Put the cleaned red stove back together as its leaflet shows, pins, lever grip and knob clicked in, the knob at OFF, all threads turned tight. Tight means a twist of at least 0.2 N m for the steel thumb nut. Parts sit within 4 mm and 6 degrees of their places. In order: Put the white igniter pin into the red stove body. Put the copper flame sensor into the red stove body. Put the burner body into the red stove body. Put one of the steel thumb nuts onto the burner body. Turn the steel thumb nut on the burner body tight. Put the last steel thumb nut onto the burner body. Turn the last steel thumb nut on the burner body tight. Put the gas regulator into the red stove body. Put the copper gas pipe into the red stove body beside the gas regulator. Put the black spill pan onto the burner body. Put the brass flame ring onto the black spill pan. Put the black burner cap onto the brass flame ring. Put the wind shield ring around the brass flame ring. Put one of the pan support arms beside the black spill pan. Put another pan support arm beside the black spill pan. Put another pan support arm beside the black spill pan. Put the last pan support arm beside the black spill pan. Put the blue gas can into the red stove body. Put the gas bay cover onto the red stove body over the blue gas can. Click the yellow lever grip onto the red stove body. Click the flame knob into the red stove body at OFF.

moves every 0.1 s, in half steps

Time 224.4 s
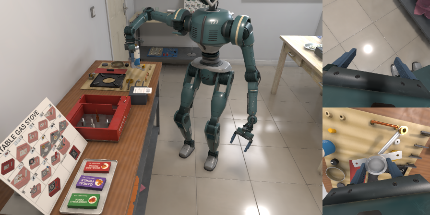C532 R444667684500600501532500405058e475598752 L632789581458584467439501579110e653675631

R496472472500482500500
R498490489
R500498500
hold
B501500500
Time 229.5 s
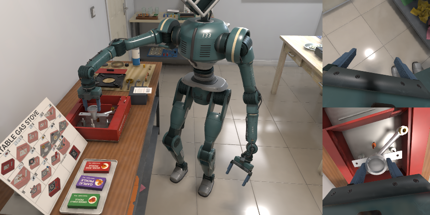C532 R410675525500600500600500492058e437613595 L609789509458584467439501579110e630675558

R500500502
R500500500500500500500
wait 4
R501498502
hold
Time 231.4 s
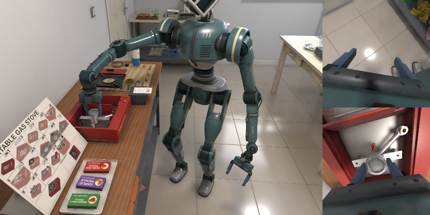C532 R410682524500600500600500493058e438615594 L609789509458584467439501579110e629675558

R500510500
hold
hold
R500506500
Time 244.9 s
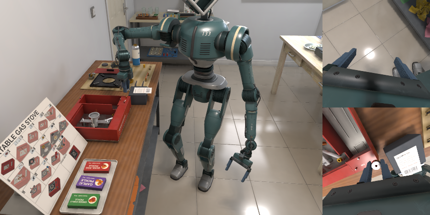C532 R447674574500600500529500596025e432609648 L610789516458584467439501579110e630675565

R473500432500462500500
R473500432500460500500
R473500432500460502500
R474502430500462502500
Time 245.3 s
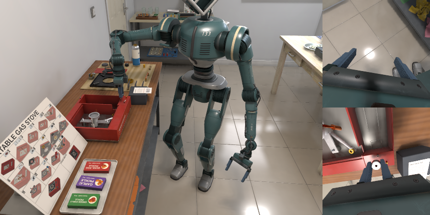C532 R442674560500600500500500600025e431611634 L610789516458584467439501579110e630675565

R473504432500462502500
R473506432500460500500e505502435
R473510432498460500500e508500434
R473512432498460500500
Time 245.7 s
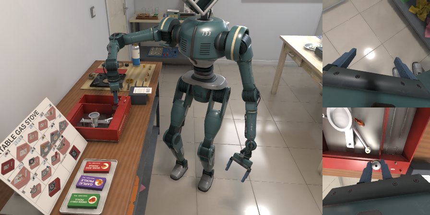C532 R436675545500600500472500596025e432612620 L610789516458584467439501579110e630675565

R475514432500462502500
R475520432500462502500
R475528434500462502500
R477536441500466500500
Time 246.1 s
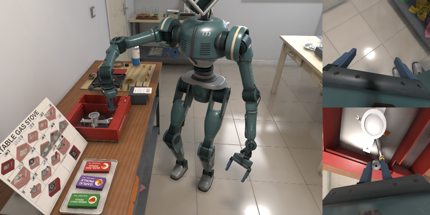C532 R431680531500600500446500584025e437615606 L610789516458584467439501579110e630675566

R481538452500472500500
R490526475498484501500
R496510493498494501500
hold
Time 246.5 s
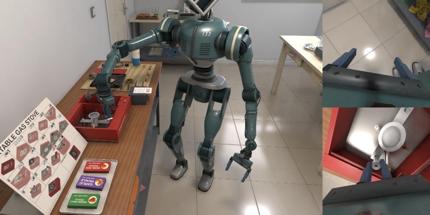C532 R428685524500600499436500577025e440617598 L610789516458584467439501579110e630675565

R500500500
hold
hold
hold
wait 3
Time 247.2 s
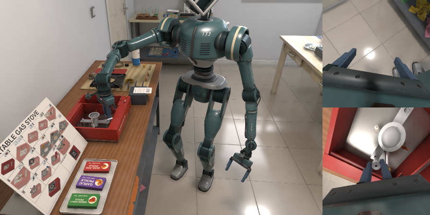C532 R428685524500600499436500577025e440617598 L610789516458584467439501579110e630675565

R495508497502500499500
R490516491
R492518492500498498500
R497514497
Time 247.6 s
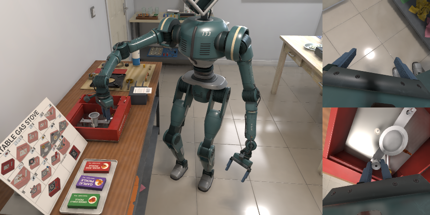C532 R427688523501600501435500576025e442619596 L610790516458584467439501579110e630675566

R500514500500500500500
R500514500
hold
hold
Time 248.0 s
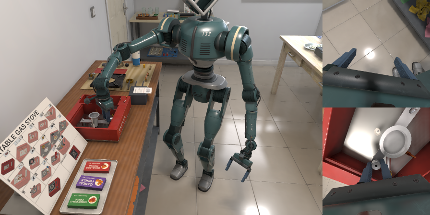C532 R427690523501600501435500576025e443620595 L610789516458584467439501579110e630675566

hold
R500506500
R500512500500508500500
R500510500500544500500
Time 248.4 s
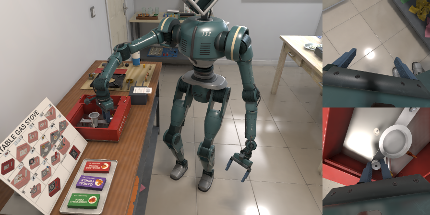C532 R427691523501600500437500578025e443620595 L610789516458584467439501579110e630675565

R500506500500584500500e500500498
R500506500502606500500
R500506500502612500500
R500506500502614500500
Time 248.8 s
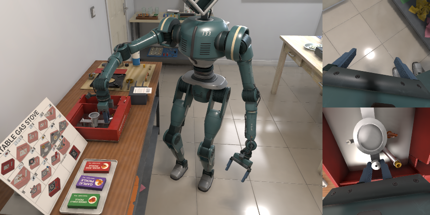C532 R427691523501600500510500600025e443620595 L610789516458584467439501579110e630675565

R502506500502614500500
R502506500502612500500e500500498
R502506500502612500500
R502506500502612500500
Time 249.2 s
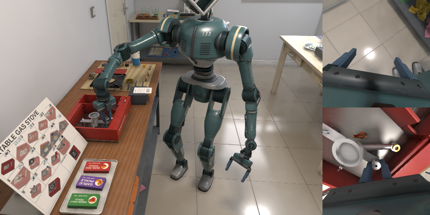C532 R427691523501600500579499562025e443621595 L610789516458584467439501579110e630675565

R502506500502612500500
R502506500502612500500
R502506499502612500500e503502497
R502506499502614500500
